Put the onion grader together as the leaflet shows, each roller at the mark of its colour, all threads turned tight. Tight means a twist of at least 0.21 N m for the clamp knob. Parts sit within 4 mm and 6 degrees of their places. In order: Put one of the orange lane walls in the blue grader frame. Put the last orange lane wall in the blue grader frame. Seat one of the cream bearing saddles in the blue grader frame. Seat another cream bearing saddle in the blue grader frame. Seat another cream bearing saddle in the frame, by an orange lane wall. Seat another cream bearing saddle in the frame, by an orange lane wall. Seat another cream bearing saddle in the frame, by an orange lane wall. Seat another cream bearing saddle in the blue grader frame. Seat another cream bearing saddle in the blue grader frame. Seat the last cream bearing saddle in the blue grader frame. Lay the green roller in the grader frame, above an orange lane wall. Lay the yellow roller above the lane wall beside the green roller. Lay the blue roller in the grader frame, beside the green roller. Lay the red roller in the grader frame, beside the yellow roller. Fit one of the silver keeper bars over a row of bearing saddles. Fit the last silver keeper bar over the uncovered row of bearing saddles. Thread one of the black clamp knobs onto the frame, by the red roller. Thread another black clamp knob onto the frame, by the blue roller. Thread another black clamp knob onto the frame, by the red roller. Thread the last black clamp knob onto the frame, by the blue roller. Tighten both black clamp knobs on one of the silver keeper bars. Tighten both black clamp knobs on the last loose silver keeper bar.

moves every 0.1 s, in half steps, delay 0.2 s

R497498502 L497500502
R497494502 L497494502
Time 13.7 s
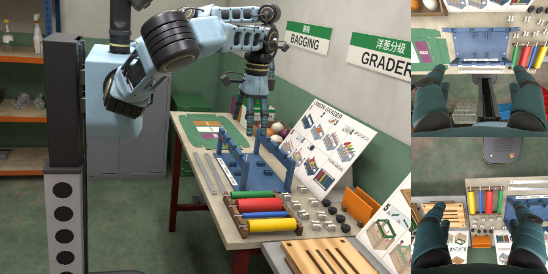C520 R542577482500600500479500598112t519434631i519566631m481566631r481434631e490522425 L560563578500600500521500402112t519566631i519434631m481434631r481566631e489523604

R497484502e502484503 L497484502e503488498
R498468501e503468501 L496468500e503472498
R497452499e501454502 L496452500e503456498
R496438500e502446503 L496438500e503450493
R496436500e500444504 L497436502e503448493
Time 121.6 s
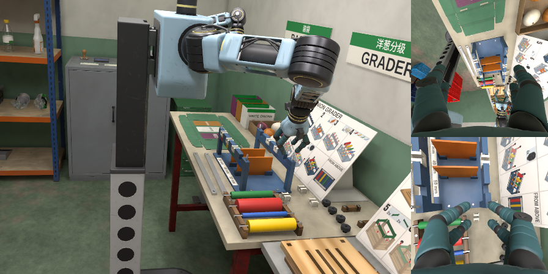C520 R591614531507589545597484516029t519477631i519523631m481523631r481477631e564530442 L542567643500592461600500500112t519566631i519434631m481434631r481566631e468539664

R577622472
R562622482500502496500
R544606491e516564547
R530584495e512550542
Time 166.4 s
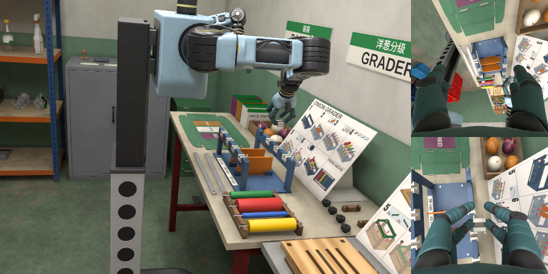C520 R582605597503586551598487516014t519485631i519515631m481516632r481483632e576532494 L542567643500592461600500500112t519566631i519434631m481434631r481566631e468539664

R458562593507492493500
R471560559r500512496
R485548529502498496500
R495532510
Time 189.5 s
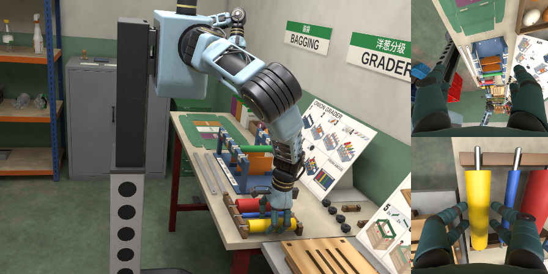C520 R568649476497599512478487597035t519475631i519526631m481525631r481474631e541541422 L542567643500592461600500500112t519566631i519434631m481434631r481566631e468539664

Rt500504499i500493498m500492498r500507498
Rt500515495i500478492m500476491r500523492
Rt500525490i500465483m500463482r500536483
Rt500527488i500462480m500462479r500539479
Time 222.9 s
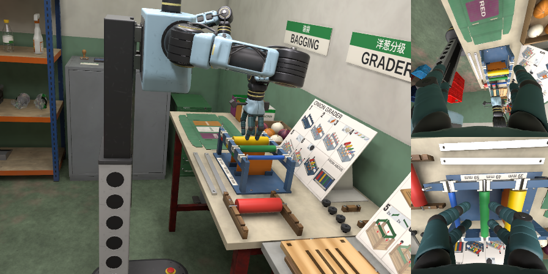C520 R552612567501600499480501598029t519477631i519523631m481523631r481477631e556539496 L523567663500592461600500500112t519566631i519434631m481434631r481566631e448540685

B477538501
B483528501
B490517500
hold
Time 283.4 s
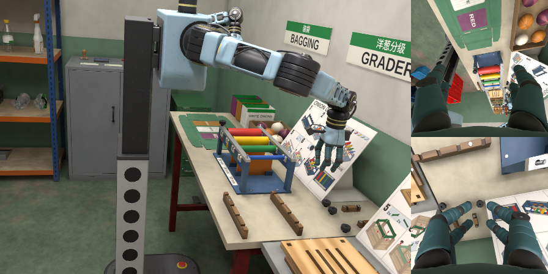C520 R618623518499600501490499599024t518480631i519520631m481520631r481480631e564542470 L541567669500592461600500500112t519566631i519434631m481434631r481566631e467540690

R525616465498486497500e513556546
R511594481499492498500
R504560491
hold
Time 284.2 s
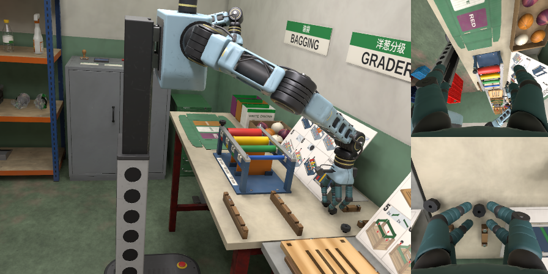C520 R624646510499600500478500598024t518480631i519520631m481520631r481480631e566552479 L541567669500592461600500500112t519566631i519434631m481434631r481566631e467540690

R502512499501500497500t500501500i500496499m500497499r500503499
R504524500t500505499i500491497m500492498r500508498
R504534500501498497500t500502500i500496499m500497499r500503499
R502534499t500505499i500492498m500492498r500508498
R499526498t500498501i500505501m500503501r500496501
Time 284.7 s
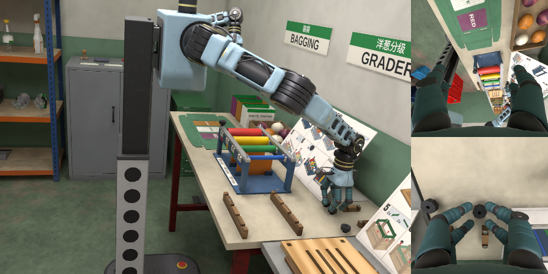C520 R625649511500600500478500597016t518483630i519514630m481516630r481484630e566554481 L541567669500592461600500500112t519566631i519434631m481434631r481566631e467540690

hold
hold
Ri500503501m500503501
hold
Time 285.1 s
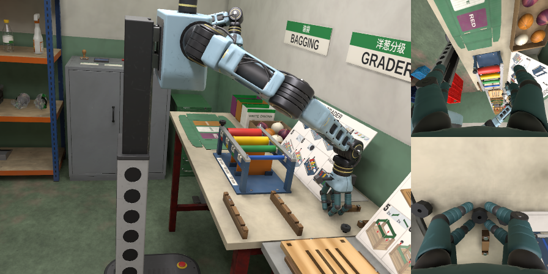C520 R625653511501600500477500597021t518481631i519518630m481517630r481482631e566556482 L541567669500592461600500500112t519566631i519434631m481434631r481566631e467540690

hold
Rt500505500i500496500m500496500r500504500
Ri500495500
Rt500505500m500495500r500504500
Rt500505500i500495500m500496500r500504500
Rt500505500i500495500m500496500r500504500
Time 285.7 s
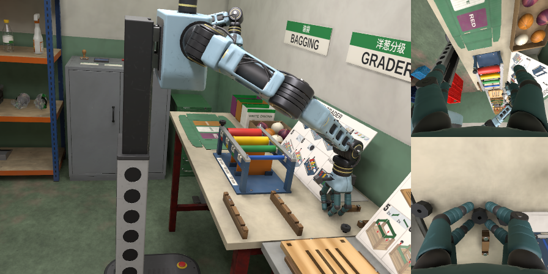C520 R625653511501600500477500597015t518485631i519516631m481516631r481484631e566556482 L541567669500592461600500500112t519566631i519434631m481434631r481566631e467540690

Rt500505500i500495500m500495500r500504500
Rt500505500i500495500r500504500
Rt500505500i500495500m500495500r500504500
Rt500505500i500495500m500495500r500504500
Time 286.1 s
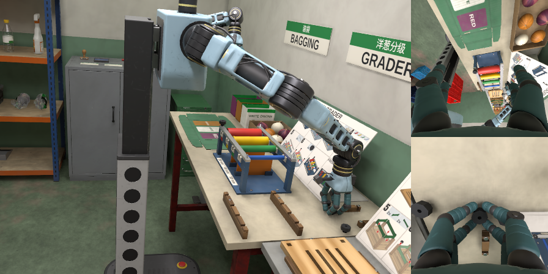C520 R625653511501600500477500597003t518491631i519510631m481511631r481488631e566556482 L541567669500592461600500500112t519566631i519434631m481434631r481566631e467540690

Ri500495500m500495500r500504500
Rm500495500r500505500
Rr500505500
Rt500507497i500491496m500491496r500507497
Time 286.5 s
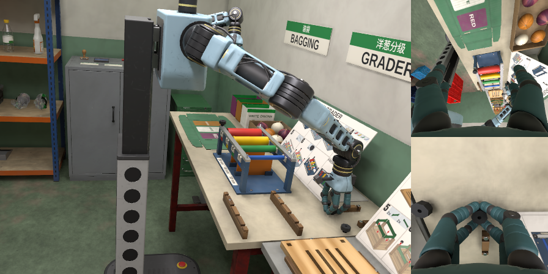C520 R625653511501600500477500597000t518493632i519507632m481508632r481491631e566556482 L541567669500592461600500500112t519566631i519434631m481434631r481566631e467540690

Rt500510496i500487494m500487494r500511495
Rt500512495i500484492m500484492r500514493
Rt500512494i500482491m500483491r500515492
Rt499505497i500490495m500491495r500509495
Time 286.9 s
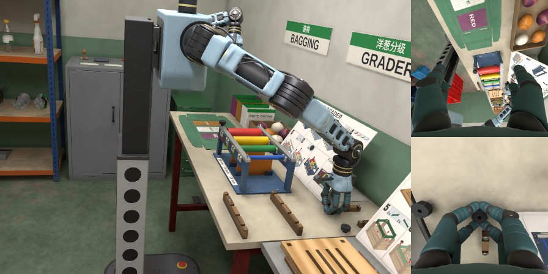C520 R625653511501600500477500597000t519496631i519505631m481506631r481494631e566556482 L541567669500592461600500500112t519566631i519434631m481434631r481566631e467540690

Rr500508496
Rt499512494i500481490m500486492r500517491
Rt499509496i500484492m500488494r500514493
R497486499t499512494i500481490m500486492r500517491
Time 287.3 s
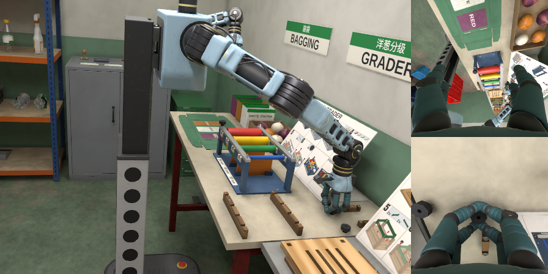C520 R625653511501600500477500597000t520498630i519504631m481500629r481495630e566556482 L541567669500592461600500500112t519566631i519434631m481434631r481566631e467540690

R496464500
R487432509i500480488
R471402525r500518490
R454384543e491434449
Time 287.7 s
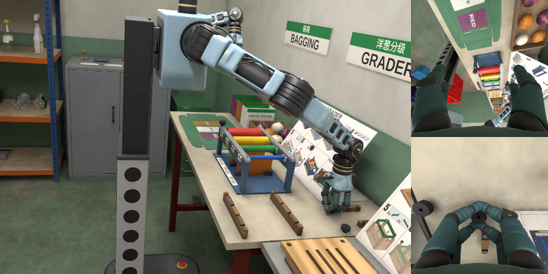C520 R625650511501600500477500597000t520499630i519505632m481500629r481494631e566554479 L541567669500592461600500500112t519566631i519434631m481434631r481566631e467540690

R438376559e495434458
R425380572
R414386581
R410396586499500503500
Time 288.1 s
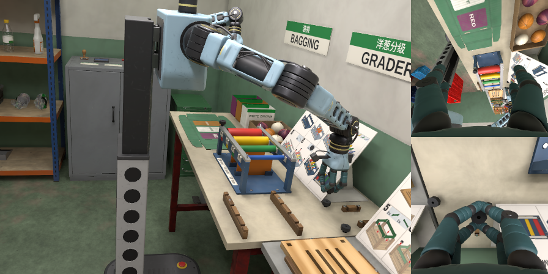C520 R616629520502600500477500597000t520499630i519505632m481500629r481494631e564543471 L541567669500592461600500500112t519566631i519434631m481434631r481566631e467540690

R407408588
R413430584
R421454574
R438482559
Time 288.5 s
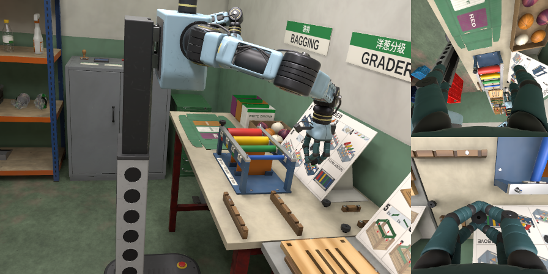C520 R603615533501600500477501597000t520499630i519505632m481500629r481494631e565538470 L541567669500592461600500500112t519566631i519434631m481434631r481566631e467539690

R458504539
R475516521
R487516509
R494510502
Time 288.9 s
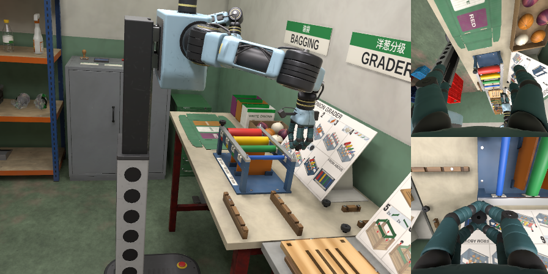C520 R594612542501600500477501597000t520499630i519505632m481500629r481494631e566538473 L541567669500592461600500500112t519566631i519434631m481434631r481566631e467539690

hold
hold
R499500498
hold
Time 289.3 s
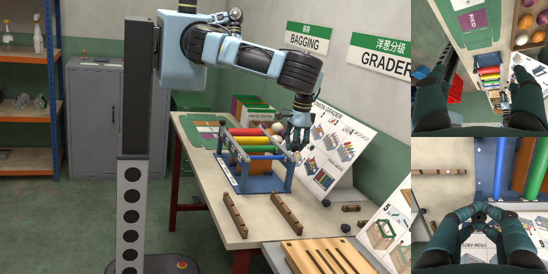C520 R593614543500600500477500597000t520499630i519505632m481500629r481494631e567539474 L541567669500592461600500500112t519566631i519434631m481434631r481566631e467540690

hold
R499508498
R499516498e503498505
R499520498e503500505
R499516498
R499510498
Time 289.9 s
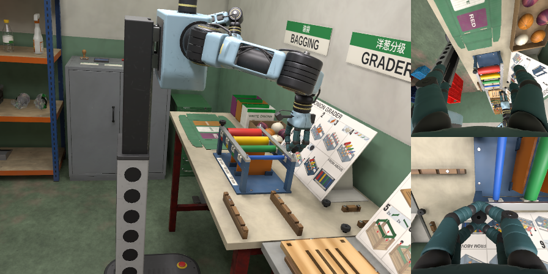C520 R593615543500600500477500597000t520499630i519505632m481500629r481494631e567539474 L541567669500592461600500500112t519566631i519434631m481434631r481566631e467540690

hold
hold
hold
hold
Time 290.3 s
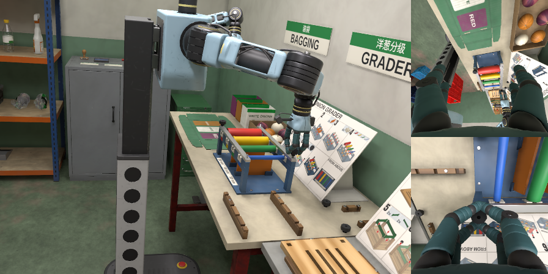C520 R593617543500600500477500597000t520499630i519505632m481500629r481494631e567539474 L541567669500592461600500500112t519566631i519434631m481434631r481566631e467540690

hold
R499506498
R499512498
hold
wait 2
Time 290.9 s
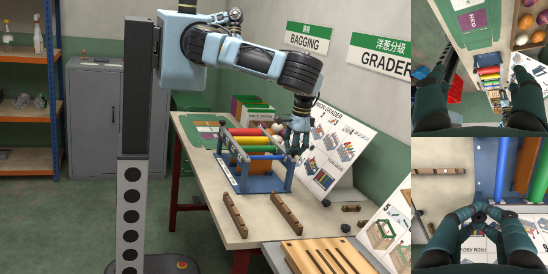C520 R593618543500600500477500597000t520499630i519505632m481500629r481494631e567540475 L541567669500592461600500500112t519566631i519434631m481434631r481566631e467540690

hold
R499504498500538500500
R499504498500576500500
R499504498500606500500
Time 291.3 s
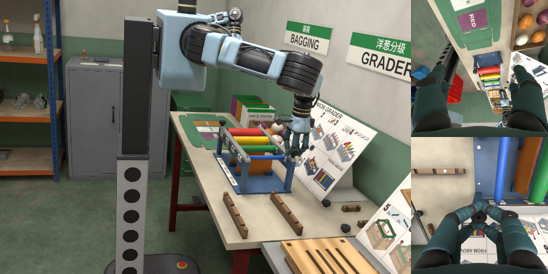C520 R593618543500600500487500599000t521500630i519505631m481500629r481494631e567540475 L540567669500592461600500500112t519566631i519434631m481434631r481566631e467540690

R499504498502616499500
R496504498502618499500e498504497
R496502498502620499500
R497502499500620500500
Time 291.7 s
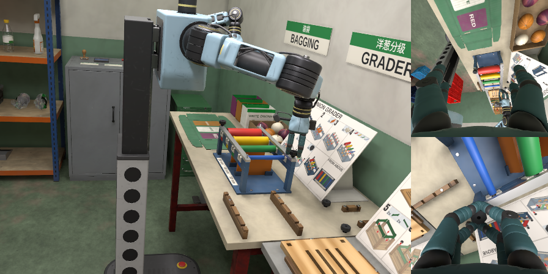C520 R594618543500600500541500591000t521500630i519505631m481500629r481494631e567542474 L541567669500592461600500500112t519566631i519434631m481434631r481566631e467540690

R497502499500620500500
R497502499500620500500
R496502500500614500500
R496502500500582500500
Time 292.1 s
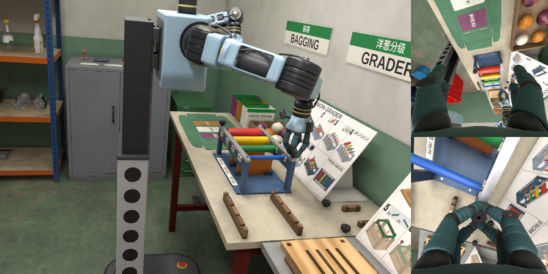C520 R594618543500600500589500545000t521500630i519506632m481500629r481494631e566543474 L541567669500592461600500500112t519566631i519434631m481434631r481566631e467540690

R496502500500546500500
hold
hold
hold
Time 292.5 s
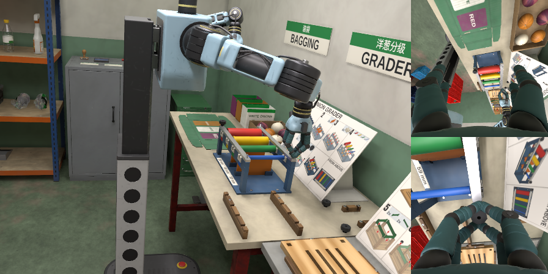C520 R594618542500600500599500511000t520500630i519506632m481500629r481494630e566544474 L541567669500592461600500500112t519566631i519434631m481434631r481566631e467540690

hold
R497500499
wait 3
R499500498
hold
Rt498509494i500480488r500517490
Rm500487491
Rt499507495i500481489m500489492r500515491
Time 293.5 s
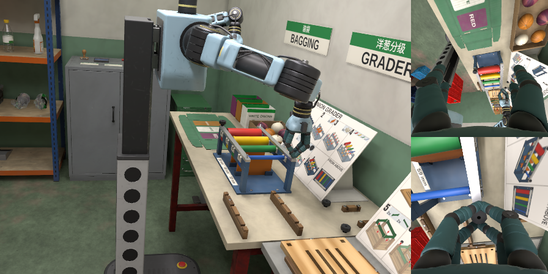C520 R594618542500600500599500510000t520500629i519506632m481500629r481494631e566544474 L541567669500592461600500500112t519566631i519434631m481434631r481566631e467540690

Rt499499498i500491493m500498496r500507494
R497498499t499486501i500507498m500513501r500492499
Rt499477502i500518501m500523503r500483501
Rt499476503i500521503m500525504r500480503
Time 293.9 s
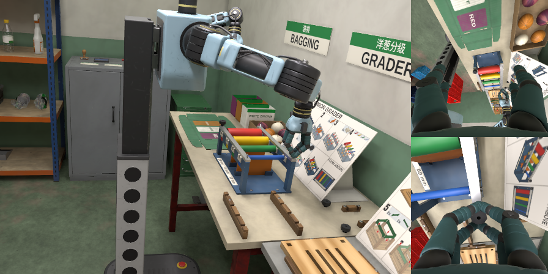C520 R594619542500600500599500510000t520497628i519505629m481502627r481493629e566544474 L541567669500592461600500500112t519566631i519434631m481434631r481566631e467540690

Rt499486501i500516501m500520502r500486502
R499500498t499496501i500506501m500507501r500495501
Rt500502500i500500499m500500501r500501500
Rt500503500i500497500m500497500
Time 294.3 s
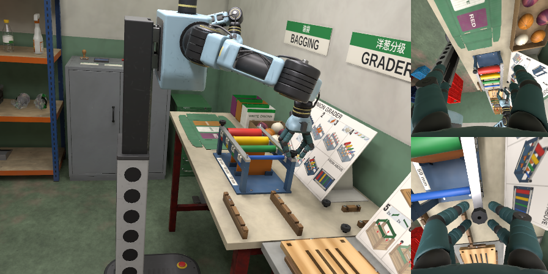C520 R593618543500600500599500510034t519475631i519525632m481526631r481476631e566544474 L540567669500592461600500500112t519566631i519434631m481434631r481566631e467540690

Rt500503500m500497500r500502500
Rm500497500r500502500
Ri500498500
Rt500501500
hold
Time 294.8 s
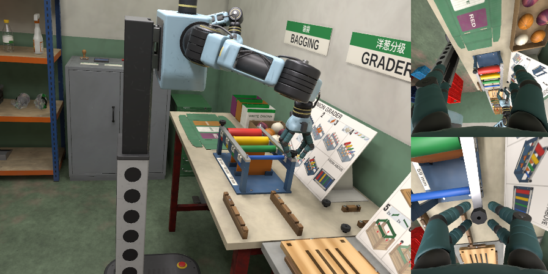C520 R594618543500600500599500510027t519478631i519522631m481522631r481478631e566544474 L541567669500592461600500500112t519566631i519434631m481434631r481566631e467540690

Rr500501500
Rt500501500i500499500m500499500
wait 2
R499496498
R497486499
R497472499
R502458492502496499500
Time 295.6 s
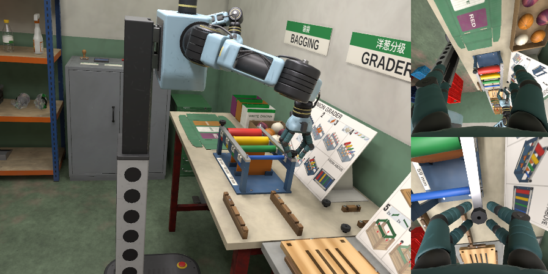C520 R593617543500600500599500510024t519480631i519520631m481520631r481480631e566544474 L541567669500592461600500500112t519566631i519434631m481434631r481566631e467540690

R509452480502492499500
R521460458500482500500
R535478435500472500500
R552504410500460500500
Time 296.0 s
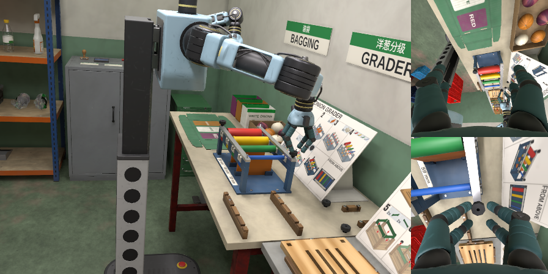C520 R596610539500600500599500516024t519480631i519520631m481520631r481480631e565541471 L541567669500592461600500500112t519566631i519434631m481434631r481566631e467540690

R565528390500450500500
R571548377500444500500
R571560374500442500500e479504475
R570570375499442498500
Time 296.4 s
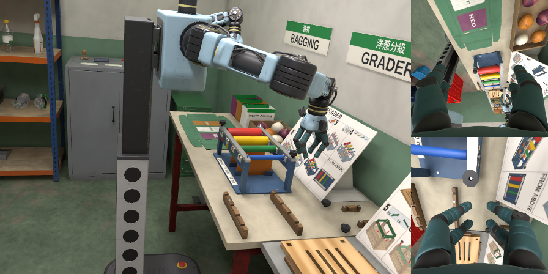C520 R605614524500600501592500539024t519480631i519520631m481520631r481480631e560541464 L541567669500592461600500500112t519566631i519434631m481434631r481566631e467540690

R569576378499442498500
R568584380499444498500
R566590387499446498500
R559594396499452498500
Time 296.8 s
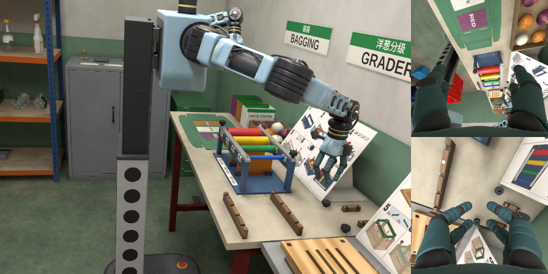C520 R616626504499600501574500567024t519480631i519520631m481520631r481480631e558543463 L541567669500592461600500500112t519566631i519434631m481434631r481566631e467540690

R550592411498458497500
R535582435500470496500
R520566461500480496500
R510542482
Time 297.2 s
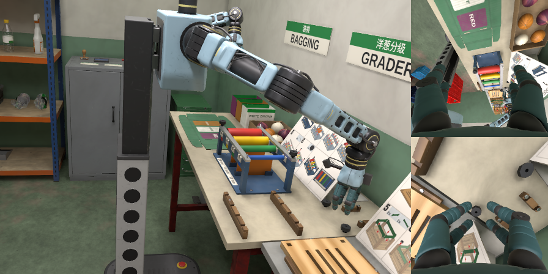C520 R625641488499600501556500583024t519480631i519520631m481520631r481480631e560551468 L541567669500592461600500500112t519566631i519434631m481434631r481566631e467540690

R503520493499496498500
hold
hold
hold
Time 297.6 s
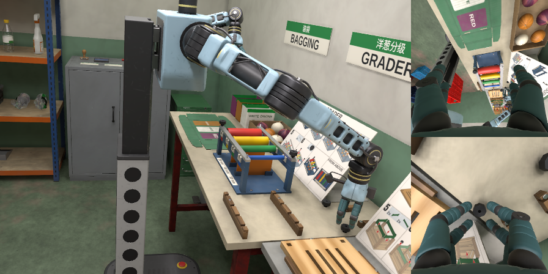C520 R627646486500600501552499585024t519480631i519520631m481520631r481480631e561554471 L541567669500592461600500500112t519566631i519434631m481434631r481566631e467540690

R499502498t500501500i500499500m500499500r500501500
R502512499
R502524499497500499500
R502532499
R499532498
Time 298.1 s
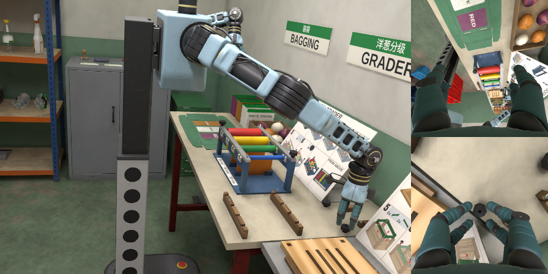C520 R627649486500600500552500585022t519481631i519519631m481519631r481480631e562555472 L541567669500592461600500500112t519566631i519434631m481434631r481566631e467540690

R499522498
R497512499
hold
hold
